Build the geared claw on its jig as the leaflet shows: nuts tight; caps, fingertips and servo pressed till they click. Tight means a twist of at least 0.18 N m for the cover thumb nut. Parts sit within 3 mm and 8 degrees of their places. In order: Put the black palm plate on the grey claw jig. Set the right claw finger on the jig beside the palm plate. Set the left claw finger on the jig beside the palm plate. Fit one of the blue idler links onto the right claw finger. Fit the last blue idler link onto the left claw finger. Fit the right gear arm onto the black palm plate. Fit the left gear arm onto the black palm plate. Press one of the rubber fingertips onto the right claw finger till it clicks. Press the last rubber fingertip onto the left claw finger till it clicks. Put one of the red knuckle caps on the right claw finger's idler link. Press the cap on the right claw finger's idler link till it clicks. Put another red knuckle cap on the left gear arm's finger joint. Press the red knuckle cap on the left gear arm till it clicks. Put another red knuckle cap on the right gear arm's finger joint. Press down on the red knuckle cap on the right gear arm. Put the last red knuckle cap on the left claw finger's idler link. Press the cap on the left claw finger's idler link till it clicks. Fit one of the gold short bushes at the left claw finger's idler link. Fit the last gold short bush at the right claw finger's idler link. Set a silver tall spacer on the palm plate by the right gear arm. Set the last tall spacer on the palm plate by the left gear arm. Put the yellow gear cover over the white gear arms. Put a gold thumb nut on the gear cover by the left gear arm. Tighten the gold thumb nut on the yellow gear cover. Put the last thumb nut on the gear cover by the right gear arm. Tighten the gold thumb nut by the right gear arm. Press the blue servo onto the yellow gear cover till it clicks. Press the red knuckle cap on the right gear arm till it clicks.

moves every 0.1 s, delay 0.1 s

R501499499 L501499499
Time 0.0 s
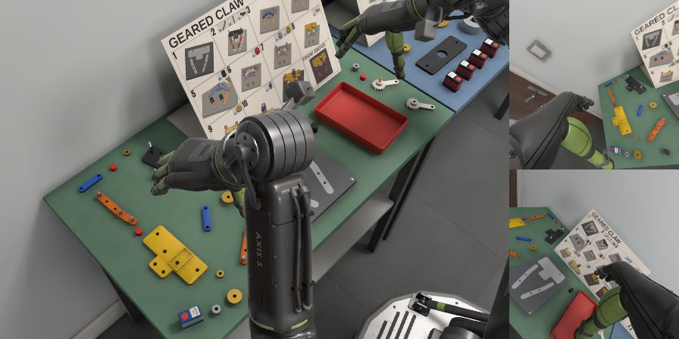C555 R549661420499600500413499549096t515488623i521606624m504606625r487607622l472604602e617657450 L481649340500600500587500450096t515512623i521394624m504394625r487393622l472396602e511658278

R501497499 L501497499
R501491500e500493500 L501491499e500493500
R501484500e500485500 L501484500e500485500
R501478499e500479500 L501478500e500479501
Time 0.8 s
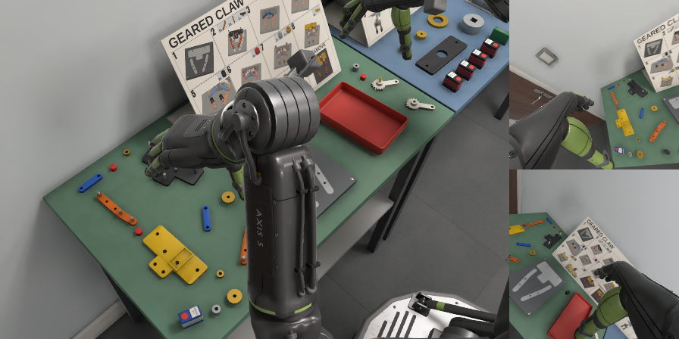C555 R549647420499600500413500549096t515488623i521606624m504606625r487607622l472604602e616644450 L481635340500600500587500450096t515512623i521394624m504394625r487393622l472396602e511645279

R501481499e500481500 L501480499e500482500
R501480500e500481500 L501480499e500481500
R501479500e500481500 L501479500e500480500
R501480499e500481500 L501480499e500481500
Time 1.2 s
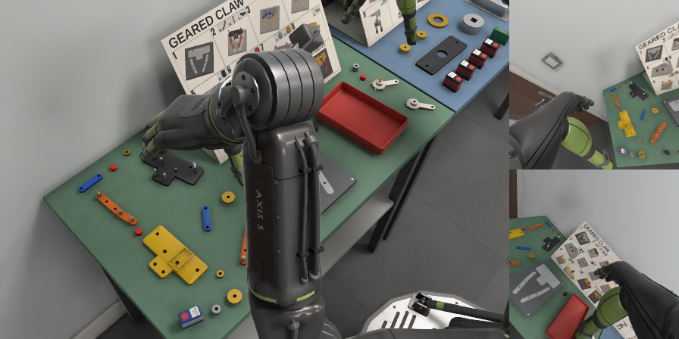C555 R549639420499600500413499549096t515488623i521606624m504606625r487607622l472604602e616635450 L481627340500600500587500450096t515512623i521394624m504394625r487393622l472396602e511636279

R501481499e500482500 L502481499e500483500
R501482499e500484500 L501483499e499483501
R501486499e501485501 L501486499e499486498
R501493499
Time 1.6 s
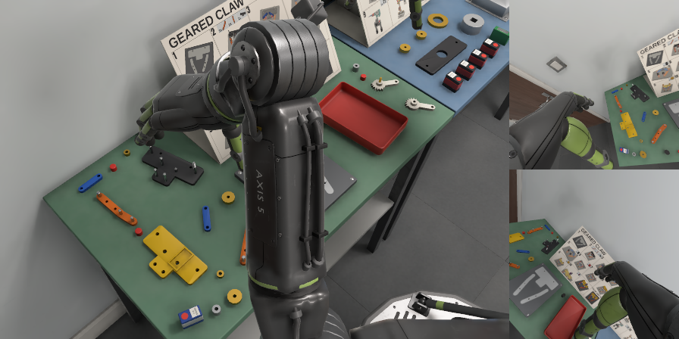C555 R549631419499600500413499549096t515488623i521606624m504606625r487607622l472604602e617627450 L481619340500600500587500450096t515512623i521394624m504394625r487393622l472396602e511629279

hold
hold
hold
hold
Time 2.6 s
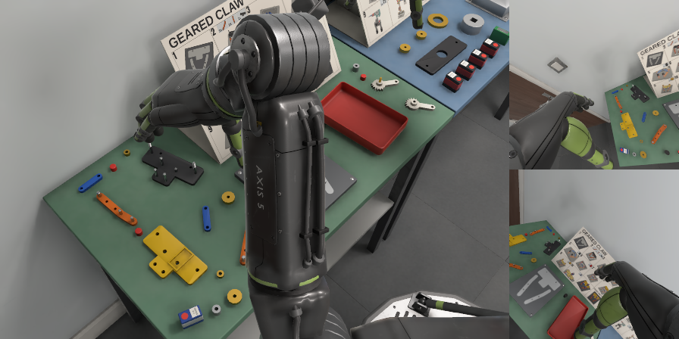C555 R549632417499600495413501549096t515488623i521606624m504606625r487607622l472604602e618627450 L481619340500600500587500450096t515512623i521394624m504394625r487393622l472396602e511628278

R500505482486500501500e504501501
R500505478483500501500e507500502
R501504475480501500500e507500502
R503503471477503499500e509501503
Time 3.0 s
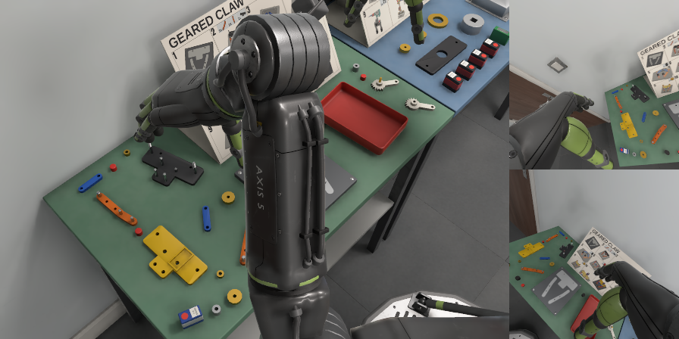C555 R549635408498596472413512548096t515488623i521606624m504606625r487607622l472604602e620627451 L481619340500600500587500450096t515512623i521394624m504394625r487393622l472396602e511628278

R504501469473504498500e510503503
R505497467469506496500e511502503
R506493465466508493500e511501503
R507487465463510491500e512502503
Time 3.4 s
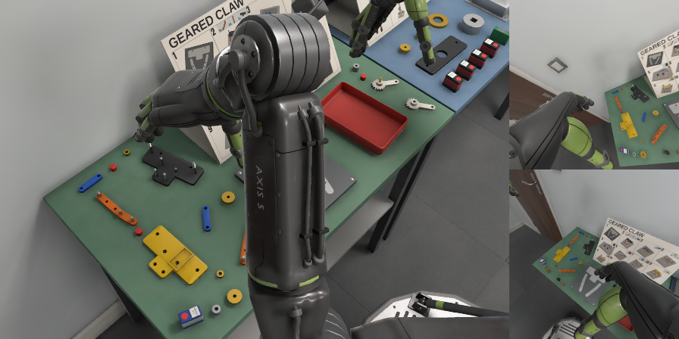C555 R550634393499576435418537544096t515488623i521606624m504606625r487607622l472604602e625628453 L481619340500600500587500450096t515512623i521394624m504394625r487393622l472396602e511628278

R507482468460512488500e513503503
R506476472457513485500e515502503
R504470478454515482500e517502503
R500465485452517478500e516505503
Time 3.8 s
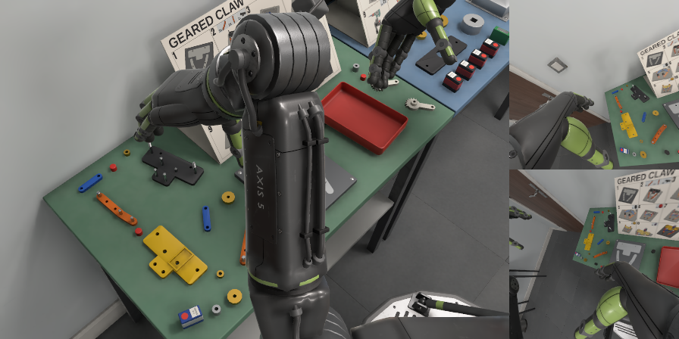C555 R552626379496532405433569527096t515488623i521606624m504606625r487607622l472604602e630628454 L481619340500600500587500450096t515512623i521394624m504394625r487393622l472396602e511628279

R496463495451517475500e515504502
R492463505449518471500e517504502
R487465516448518468500e519502502
R482470527446518467500e517503501
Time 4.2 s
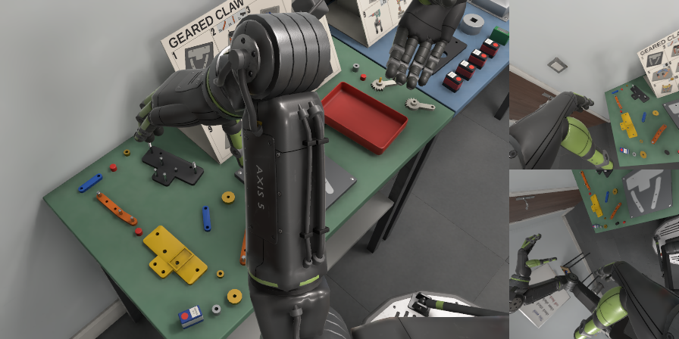C555 R549605378464460416472591469096t515488623i521606624m504606625r487607622l472604602e639630455 L481619340500600500587500450096t515512623i521394624m504394625r487393622l472396602e511628278

R479478538445518465500e519504501
R478489546444517464500e518502500
R479499553443517464500
R480512557443518464500 L501499499
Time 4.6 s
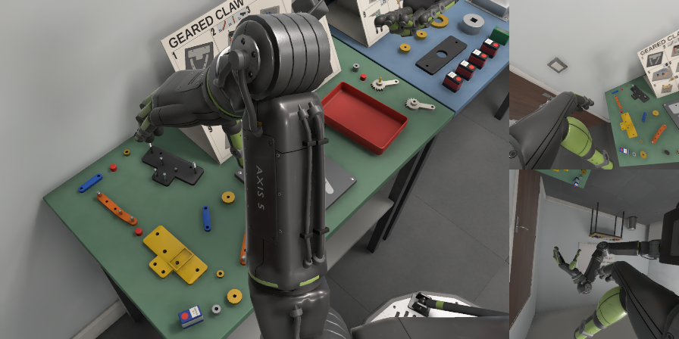C555 R537597398420445476495545411096t515488623i521606624m504606625r487607622l472604602e647631455 L481619340500600500587500450096t515512623i521394624m504394625r487393622l472396602e511628278

R483525558442518465500
R488537557442519466500
R494549553444520467500
R501556545448522469500
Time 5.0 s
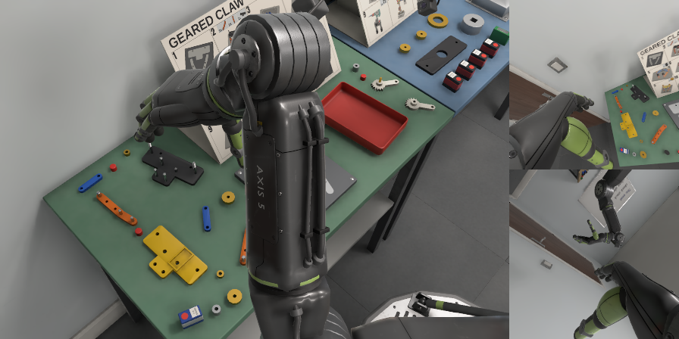C555 R529613426404501529472467410096t515488623i521606624m504606625r487607622l472604602e654632455 L481619340500600500587500450096t515512623i521394624m504394625r487393622l472396602e511628278

R506560536453522471500
R511562527459522473500
R516560519465521475500
R520555512470520476500
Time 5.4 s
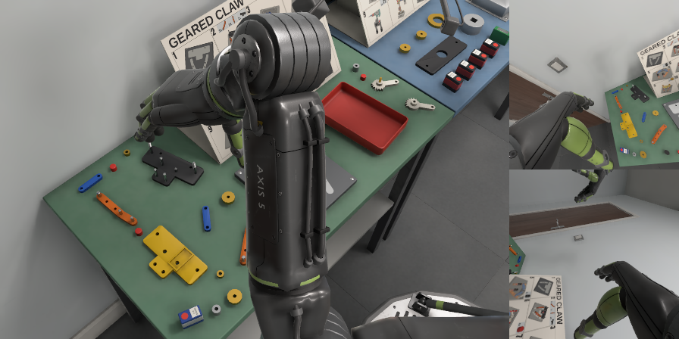C555 R532639440426557536433442455096t515488623i521606624m504606625r487607622l472604602e656633454 L481619340500600500587500450096t515512623i521394624m504394625r487393622l472396602e511628278

R522550507474519477500
R524546503479517479500
R524541500482516481500
R524535498485515482500
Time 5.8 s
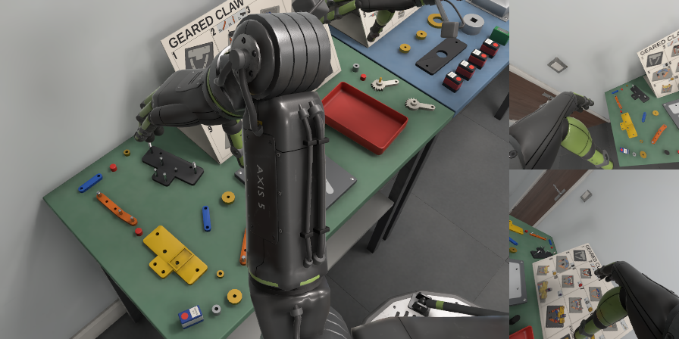C555 R543664444461589521408460499096t515488623i521606624m504606625r487607622l472604602e657635454 L481619340500600500587500450096t515512623i521394624m504394625r487393622l472396602e511628278

R523529497488513484500
R521523496490510486500
R519519496492509488500
R516515496494507490500
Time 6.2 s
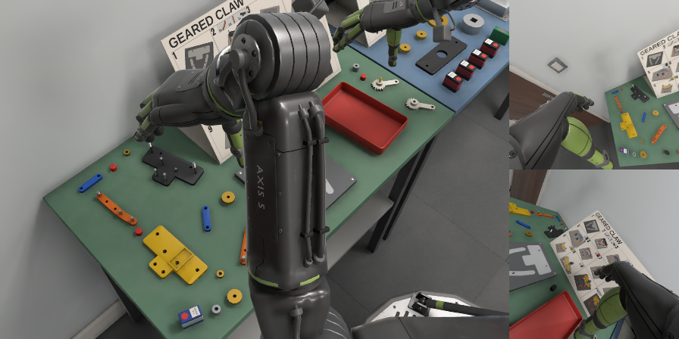C555 R554678443487599507404486524096t515488623i521606624m504606625r487607622l472604602e657636454 L481619340500600500587500450096t515512623i521394624m504394625r487393622l472396602e511628278

R512510496496505492500
R508506497497504495500
R505503498
R502501499500501499500
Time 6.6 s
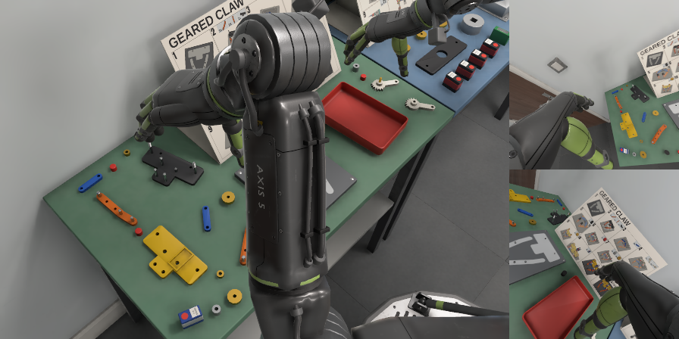C555 R559684441499600500406499533096t515488623i521606624m504606625r487607622l472604602e657636454 L481619340500600500587500450096t515512623i521394624m504394625r487393622l472396602e511628278

hold
R500498499
hold
hold
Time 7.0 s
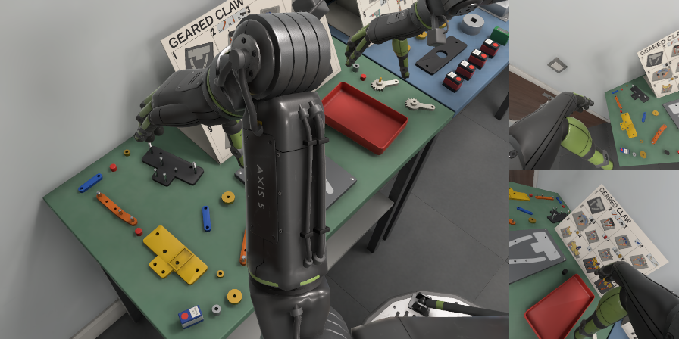C555 R560684441500600500406500534096t515488623i521606624m504606625r487607622l472604602e657636454 L481619340500600500587500450096t515512623i521394624m504394625r487393622l472396602e511628278

hold
R501498499
hold
R501498498
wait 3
B504502496
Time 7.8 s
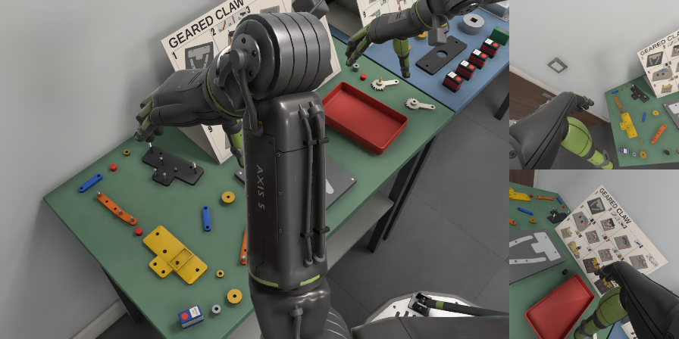C555 R560684441500600500406500534096t515488623i521606624m504606625r487607622l472604602e657636454 L481619340500600500587500450096t515512623i521394624m504394625r487393622l472396602e511628278

B513506486
B526512473
R496500500 B537516461
B545519453
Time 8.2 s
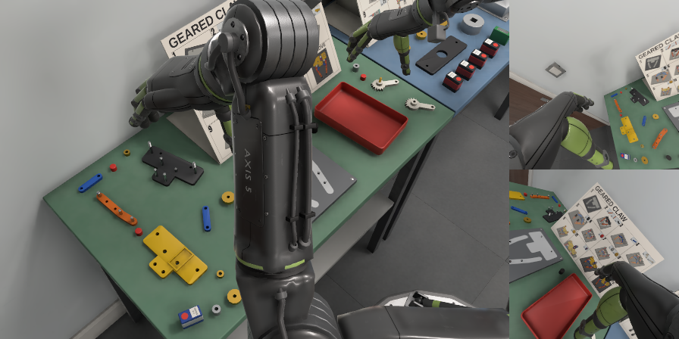C555 R560683444499600500407499538096t515488623i521606624m504606625r487607622l472604602e656636453 L478618346499600501585501447096t515512623i521394624m504394625r487393622l472396602e503628284

B548521450
B548520450
B543518455
B533514464
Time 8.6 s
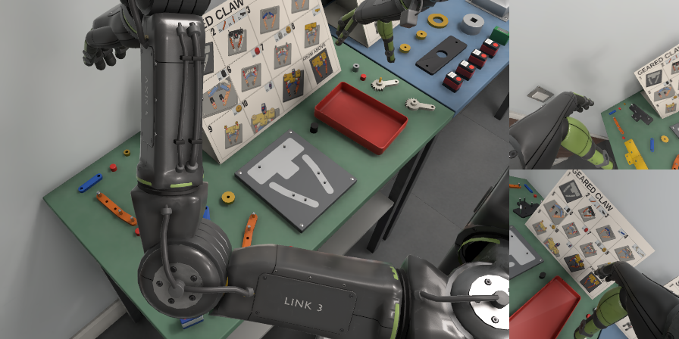C555 R554684458500600500415500553096t515488623i521606624m504606625r487607622l472604602e652636450 L456620375501600500575500433096t515512623i521394624m504394625r487393622l472396602e471628311

B522510476
B510504490
hold
hold
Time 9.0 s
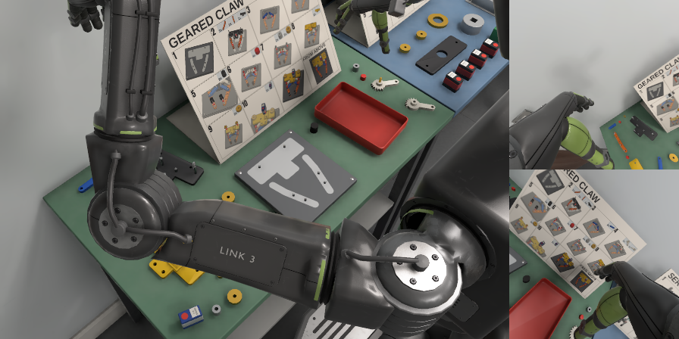C555 R554684463500600500418500558096t515488623i521606624m504606625r487607622l472604602e652636449 L451619386500600500570500429096t515512623i521394624m504394625r487393622l472396602e464628319

hold
hold
hold
hold
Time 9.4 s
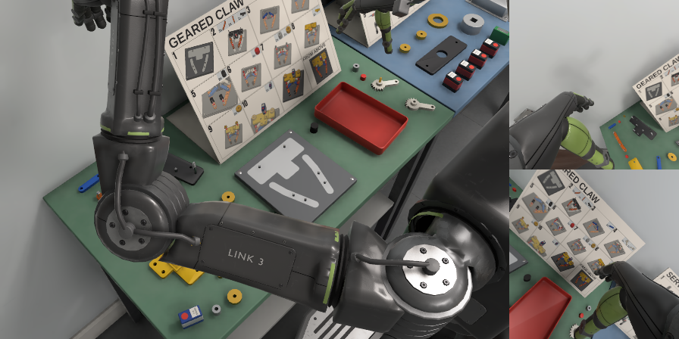C555 R555683462500600500418500557096t515488623i521606624m504606625r487607622l472604602e652636450 L452619386500600500570500429096t515512623i521394624m504394625r487393622l472396602e465628319

hold
hold
hold
hold
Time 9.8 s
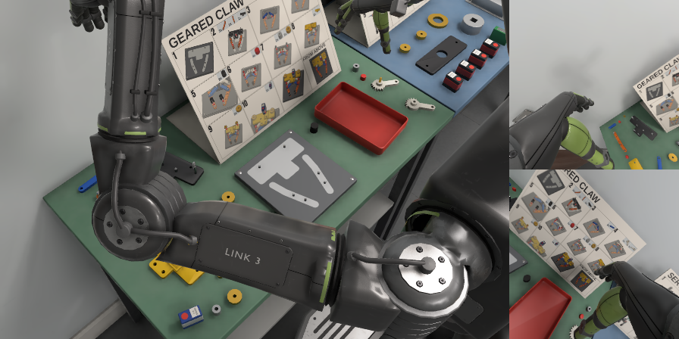C555 R555684463500600500418500557096t515488623i521606624m504606625r487607622l472604602e652636450 L452619386500600500571500429096t515512623i521394624m504394625r487393622l472396602e464628319

Li499500500m500505500r500501500
Li497500500m500529496r500518501l500505503
Li496500500m501553477r501547490l503533506
Li495500500m502552460r502562461l507560489
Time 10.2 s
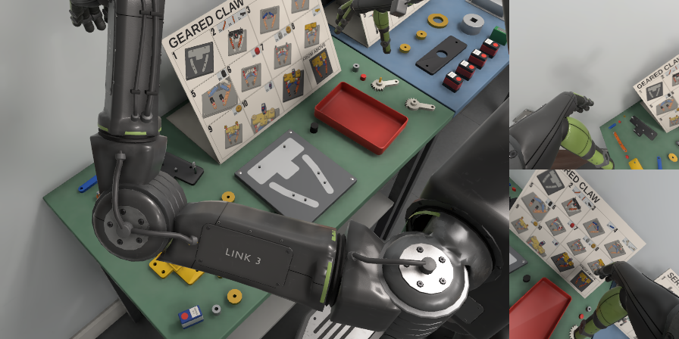C555 R555684463500600500418500558096t515488623i521606624m504606625r487607622l472604602e652636450 L452619386500600500571500429093t515512623i519394624m504414623r488405623l472399604e464628319

Lm502530456r502543450l507557460
Lm501510472r501517458l502528455
Lm500501489l501505473
Lm500501497r501500494l501499492
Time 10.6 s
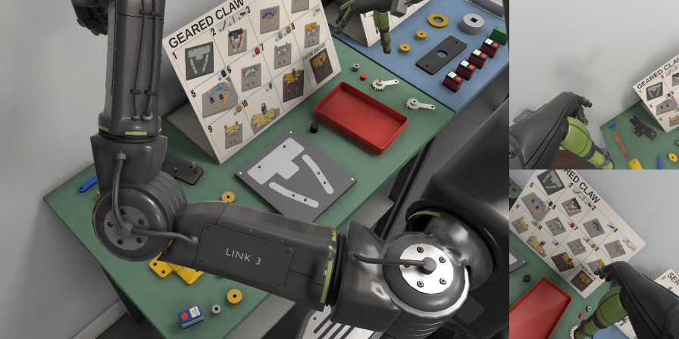C555 R555684463500600500418500558096t515488623i521606624m504606625r487607622l472604602e652636450 L452619386500600500571500429072t515512623i515395624m506456578r490459573l478463571e464628319

Lt500499501i500502501r501500498l501500495
L498506498500497500500t500488501i500517499
L495518497500492500500t500487501r500500499e497506489
L492530496500486500500t500487501i500513495e495505479
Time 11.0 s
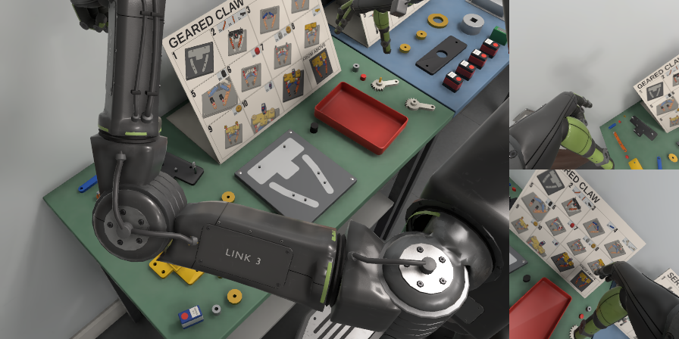C555 R555684463500600500418500558096t515488623i521606624m504606625r487607622l472604602e652636450 L452620386500600500572500430066t515510623i515401625m506457575r490460566l479461560e464629318

L489539495500481500500i501513483e495505476
Re499501500 L487544495500479500500t500497497i501511485e497503478
L487545495500478500500t500494493i501509490e498506486
L487545495500478500500t500489485i501509498e499514494
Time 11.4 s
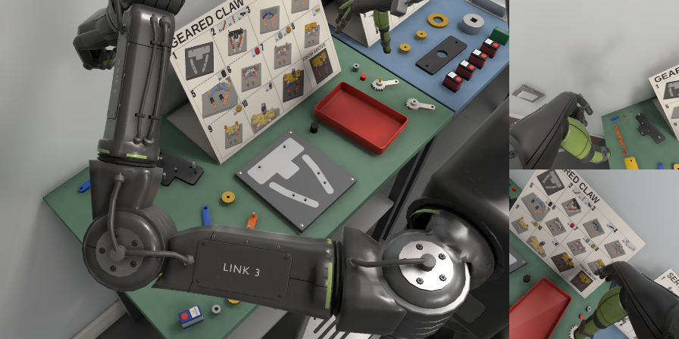C555 R555684463500600500418500558096t515488623i521606624m504606625r487607622l472604602e652636450 L447637385500600500588500452042t515496624i516423610m506457575r490460566l479461560e463631309

L488544496501479500500t501489485i501505500
L487546496500478500500t501490489i501505500
L487545495500478500500t501491495i500503500
L487545495500478501500t501491498
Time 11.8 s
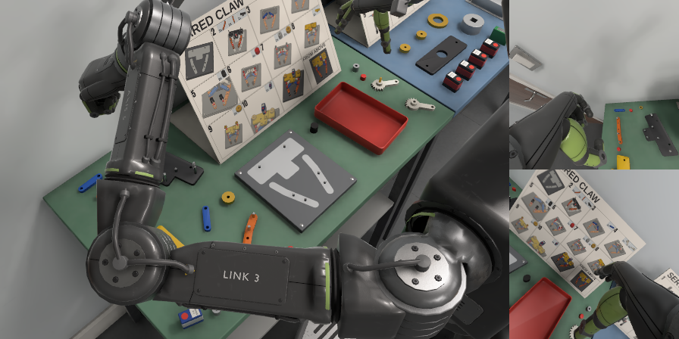C555 R555684463500600500418500558096t515488623i521606624m504606625r487607622l472604602e652637450 L441657383500600500599500484025t516483608i517430608m506457575r490460566l479461560e462638308

L487545495500478501500t500496498i501507497m500500499r500500499l500499499
L487545496500478500500t500499500i500501500m500499500r499500500l500499500e504517510
L487545496500478500500t500498500i500499500
L488544496500479501500t501494499i501504499m500500499r500500499l500500499
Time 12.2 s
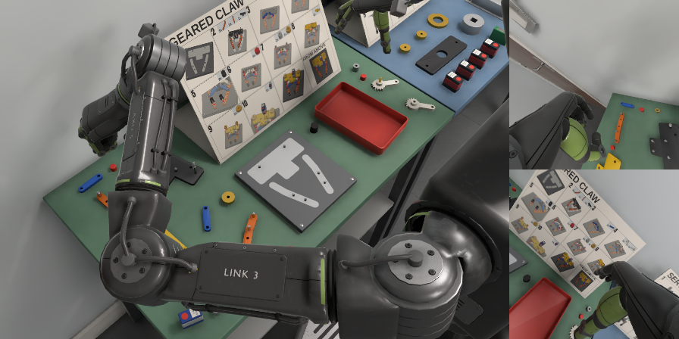C555 R555683463500600500418500558096t515488623i521606624m504606625r487607622l472604602e652636450 L434680381500600500598500522015t517476606i518435607m506456574r490460566l479461559e464649312

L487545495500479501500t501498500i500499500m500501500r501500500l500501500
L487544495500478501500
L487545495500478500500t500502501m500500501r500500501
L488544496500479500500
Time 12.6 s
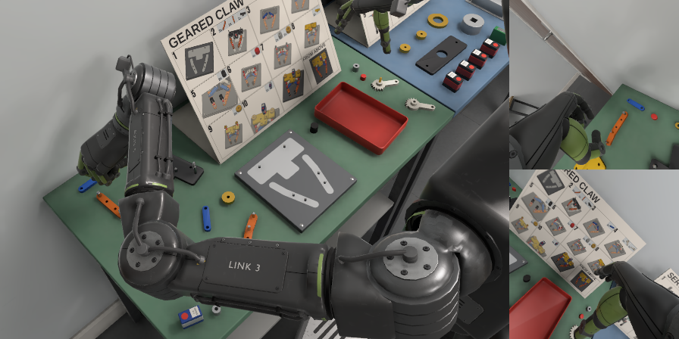C555 R555684463500600500418500558096t515488623i521606624m504606625r487607622l472604602e652636450 L428701380500600500585500553013t518473606i518433607m506457574r491460566l478461559e468658319

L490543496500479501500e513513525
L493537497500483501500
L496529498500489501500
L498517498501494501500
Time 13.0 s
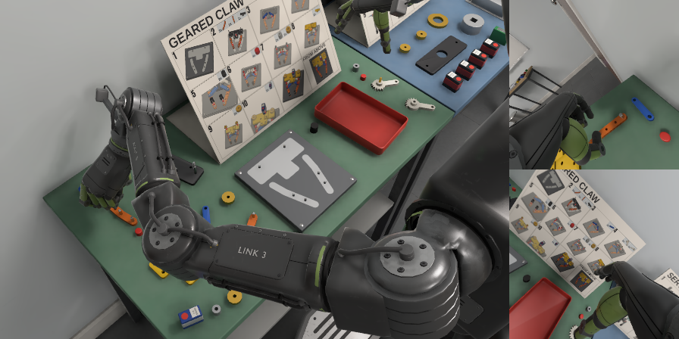C555 R555684463500600500418500558096t515488623i521606624m504606625r487607622l472604602e652636450 L424719379500600499567500574014t517474606i517433607m506457574r490460566l478461559e474663329

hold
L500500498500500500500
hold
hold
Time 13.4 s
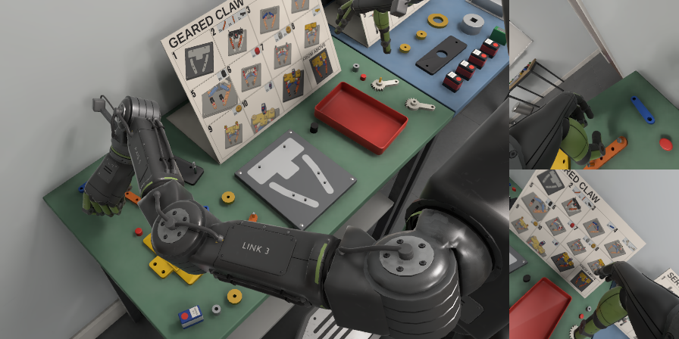C555 R555684463500600500418500558096t515488623i521606624m504606625r487607622l472604602e652636450 L424722378500600500564500577014t517474606i517433607m506457574r490460566l478461559e474664330

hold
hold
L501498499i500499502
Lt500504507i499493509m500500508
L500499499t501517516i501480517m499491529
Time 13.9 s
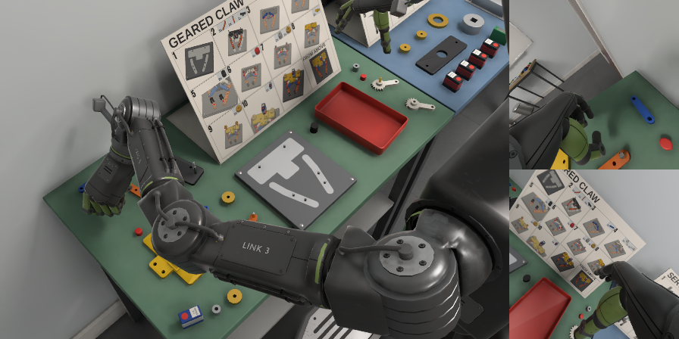C555 R555684463500600500418500558096t515488623i521606624m504606625r487607622l472604602e652636450 L424722379500600500564500577014t517474607i517432609m506457575r490460566l478461559e474664329

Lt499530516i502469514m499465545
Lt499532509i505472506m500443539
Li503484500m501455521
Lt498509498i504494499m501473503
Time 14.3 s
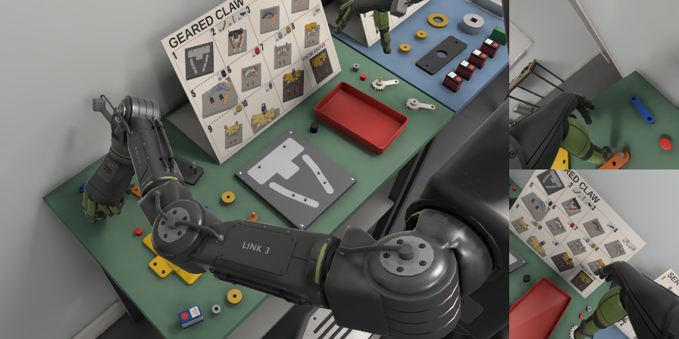C555 R555684463500600500418500558096t515488623i521606624m504606625r487607622l472604602e652636450 L424722379500600500564500577086t517507624i520397625m505414625r490460566l478461559e474664330

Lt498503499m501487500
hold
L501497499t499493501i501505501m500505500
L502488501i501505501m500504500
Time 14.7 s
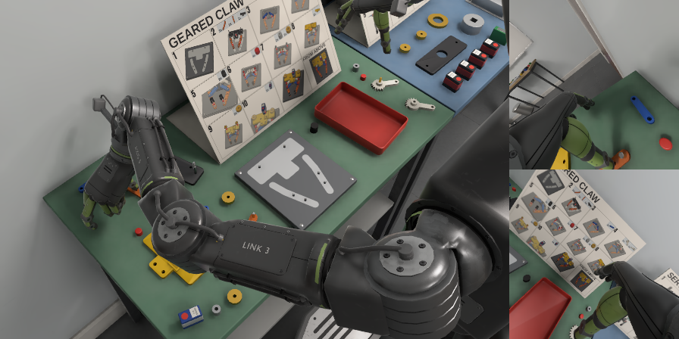C555 R555684463500600500418500558096t515488623i521606624m504606625r487607622l472604602e652636450 L424722379500600500564500577096t515512623i523396625m506395626r490460566l478461559e474664330

L504480503500503500500i501503500m500504500
L506482504500512500500t500498500i500498499m500503500
L506488504500521500500i500496498
L507492506500529499500i500496498
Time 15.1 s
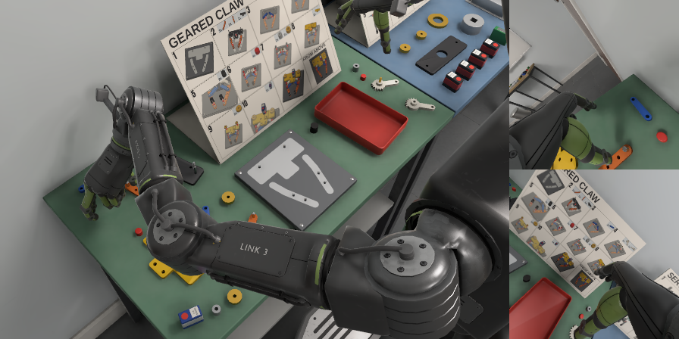C555 R555684463500600500418500558096t515488623i521606624m504606625r487607622l472604602e652636450 L425716380500600500570501571086t515504624i524405627m506401626r490460566l478461559e472662327

L510493508500533499500t500496501i500493498e490495474
L511495509500534500500t500488501i500497499m500504500r500500498l501499498
L511496509501534500500t500501500i501497498m500500499r499500500l501500500
L512498509501535499500i501498499m500499500r500500501
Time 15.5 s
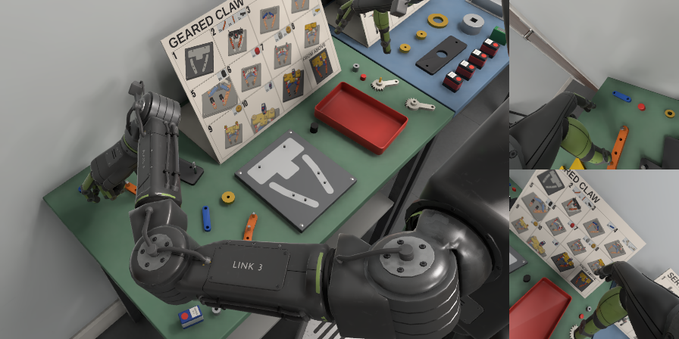C555 R555684463500600500418500558096t515488623i521606624m504606625r487607622l472604602e652636450 L429713385499600499597501524078t515497625i523404627m506405625r490460565l479461558e468661313

L512499509500535499500i501496498r500500501l500500501
L511499510500534499500i500496498
L511499510501534499500i500496498e496493482
L512499509501534500500t500499500i500494498
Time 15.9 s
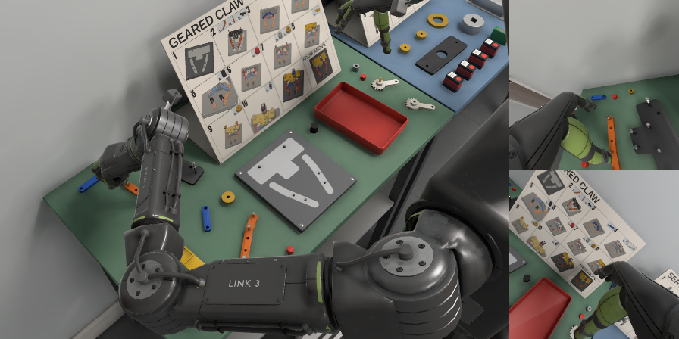C555 R555684463500600500418500558096t515488623i521606624m504606625r487607622l472604602e652636450 L434713389500600499597500478085t515504624i524405627m506403625r490460566l479461559e467660306

L511498509501534500500t501490501i500496499m500505500r500500499l500500499
L511499510501535499500t501479501i500501500m500510499r500500497l500500497
L511499510501535499500t501473500i500507501m500513499l501500497
L511499509501534500500t500510499i501498498m500495500r500500501l500500501
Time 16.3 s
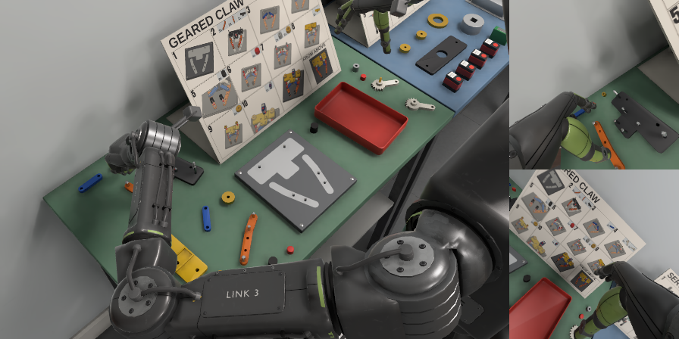C555 R555684463500600500418500558096t515488623i521606624m504606625r487607622l472604602e652636450 L439712394500600500568500426066t516489626i523407628m506410625r490460564l478461557e465657299

L510499509500534500500i501493497l500500502
L510500510500534500500
L510500510501534499500l500500501
L510501510501535499500
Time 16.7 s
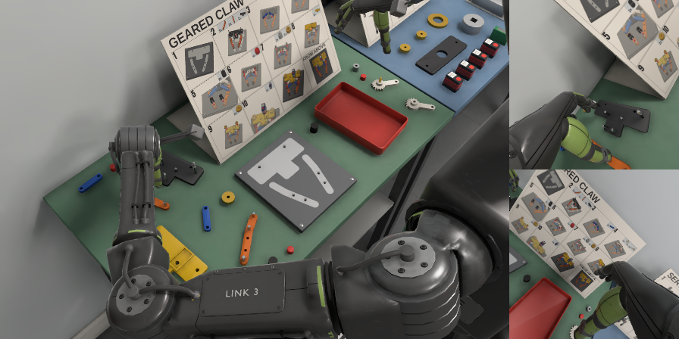C555 R555684463500600500418500558096t515488623i521606624m504606625r487607622l472604602e652636450 L444713399500600500522500402084t515503625i524403626m506403625r490460566l478461559e465657302

L511503509501535500500
L510506508500534500500
L508507507500532500500l501500500
L506508505501524500500
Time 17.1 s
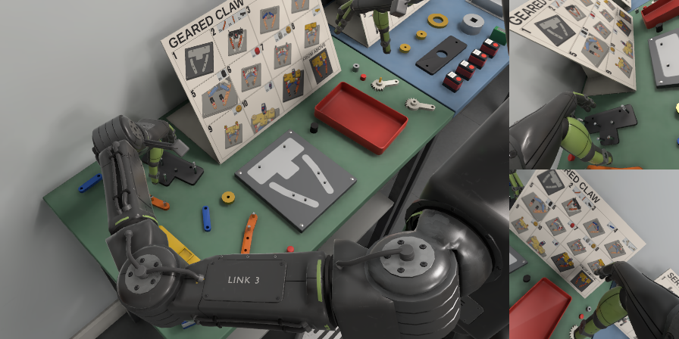C555 R555684463500600500418500558096t515488623i521606624m504606625r487607622l472604602e652636450 L448715403501600500470501405086t515504624i524403625m506403625r490460566l478461559e468660314

L504509502501514500500
L502506500500506501500
L501502499500502501500
hold
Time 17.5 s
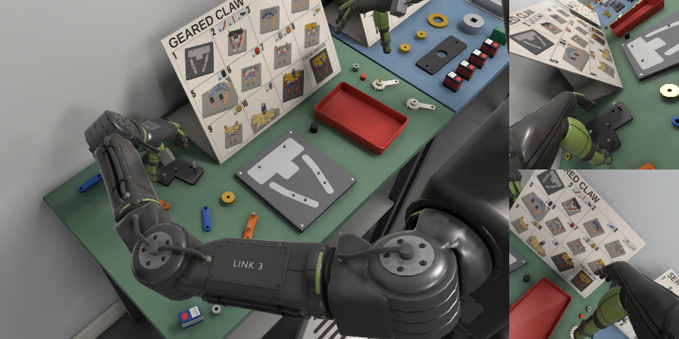C555 R555684463500600500418500558096t515488623i521606624m504606625r487607622l472604602e652636450 L449719405501600501453501412086t515504624i524403625m506403625r490460566l479461559e469661319

hold
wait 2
L500498498
hold
L500498498
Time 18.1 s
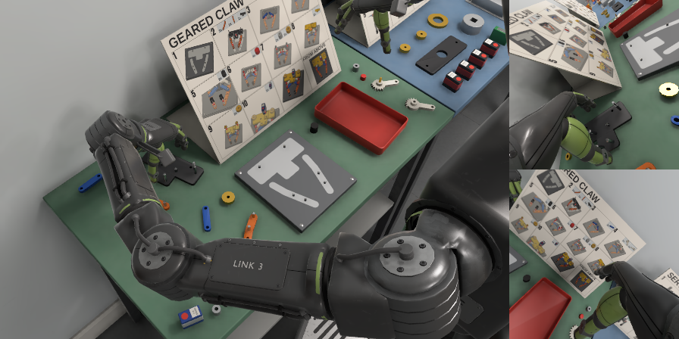C555 R555684463500600500418500558096t515488623i521606624m504606625r487607622l472604602e652636450 L449718405500600501453501412086t515504624i524403625m506403625r490460566l479461559e469661318

hold
hold
L500506500
L500514501e503502508
L500515500e503503508
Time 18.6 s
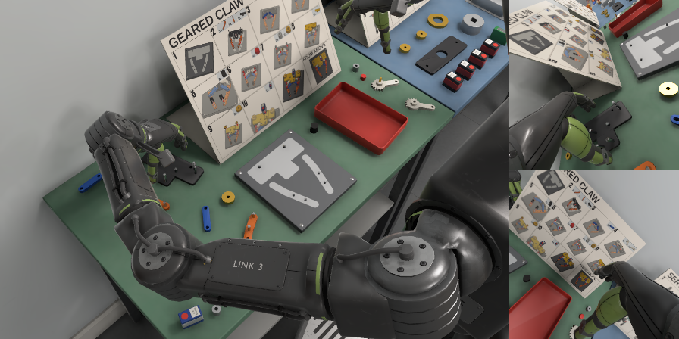C555 R555684463500600500418500558096t515488623i521606624m504606625r487607622l472604602e652636450 L449719405500600501453501412086t515504624i524403625m506403625r490460566l479461559e469662319

L500511500500500500500
L501510499
L500507498
L500504498
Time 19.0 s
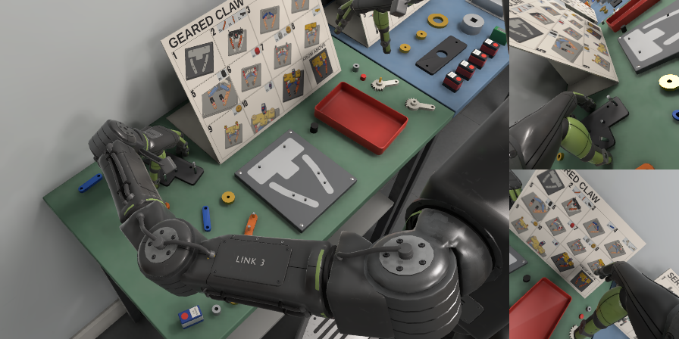C555 R555684463500600500418500558096t515488623i521606624m504606625r487607622l472604602e652636450 L449725405501600501453501412086t515504624i524403625m507403625r490460566l479461559e471663321

hold
hold
L500502498t499500500
L500501498
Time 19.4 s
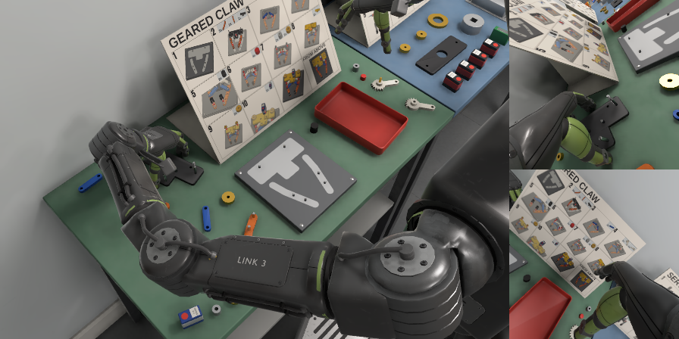C555 R555684463500600500418500558096t515488623i521606624m504606625r487607622l472604602e652636450 L449725405501600502453502412086t515504624i524403625m507403625r490460566l479461559e471664321

Lt499499500m499499501
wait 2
Lt500495500i500505500m500505501
Lm500505500
Lt500495500i500505500
L500501498t501500500i500505500m500505500
Lt500500501i500505500m500506500
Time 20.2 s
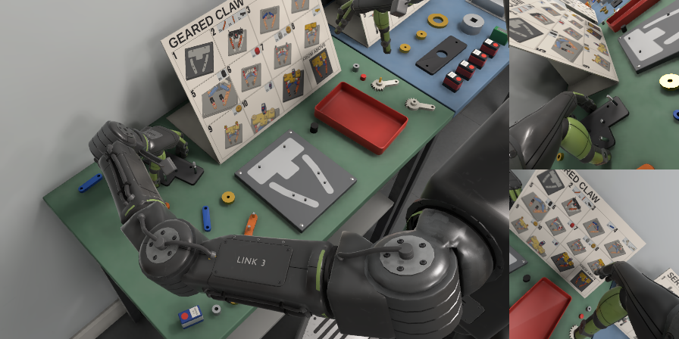C555 R555684463500600500418500558096t515488623i521606624m504606625r487607622l472604602e652636450 L449725405501600502453502412078t515500624i524409625m507405625r490460566l479461559e471663321

Li500505500
Li500501500m500506500
Lt500503499m500505500
Lm500505500
